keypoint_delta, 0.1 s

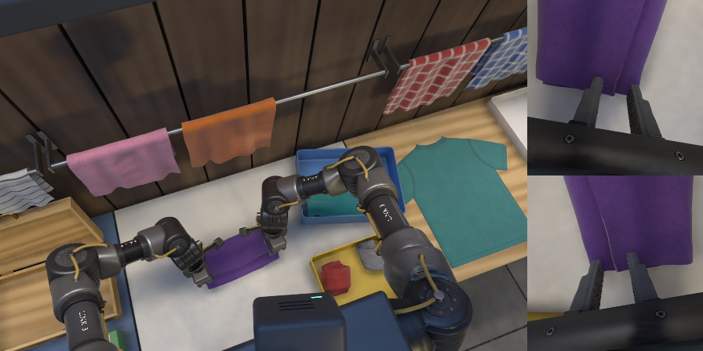R 26 1236 315, -4 99 -17, -41 14 90, 30. L -169 1236 227, 15 98 -9, 41 -14 -90, 30. Camera 1284, 0 91 42, 100 0 0

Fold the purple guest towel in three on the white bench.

R500507499500502502500501502 L501507499498502502498501502
